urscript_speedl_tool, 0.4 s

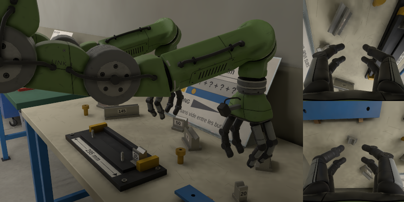R 211 326 639, 0 100 0, -56 0 83, 42, tips 18 -29 146, 18 28 147, -18 28 147, -18 -28 147. L 41 331 957, -1 100 -1, -72 -1 -69, 43, tips 18 30 146, 18 -30 146, -18 -29 146, -18 30 146. Base. Camera 441, 0 29 96, 100 1 0

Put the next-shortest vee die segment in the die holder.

speedl(in_tool([0.000, 0.000, 0.000, 0.00, 0.00, 0.00]), a=5) # right
rq_move(170) # right
set_thumb([0.000, 0.000, 0.000]) # right
set_index([0.000, 0.000, 0.000]) # right
set_middle([0.000, 0.000, 0.000]) # right
set_ring([0.000, 0.000, 0.000]) # right
speedl(in_tool([-0.074, -0.227, 0.015, 0.00, 0.01, -0.18]), a=5) # left
rq_move(167) # left
set_thumb([0.000, 0.000, 0.000]) # left
set_index([0.000, 0.000, 0.000]) # left
set_middle([0.000, 0.000, 0.000]) # left
set_ring([0.000, 0.000, 0.000]) # left
set_base([0.000, 0.000, 0.000])
